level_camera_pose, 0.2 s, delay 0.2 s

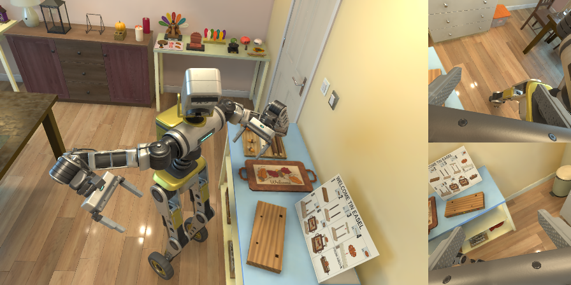R -177 715 489, 79 60 -14, -23 9 -97, 110. L 211 774 865, -57 63 -53, -76 -14 64, 110. Base. Camera 1233, 6 66 75, 100 -10 0
R456679372579560486477509403110 L553693466443563447424486564110 B500500500

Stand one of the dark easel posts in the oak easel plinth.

B506501531
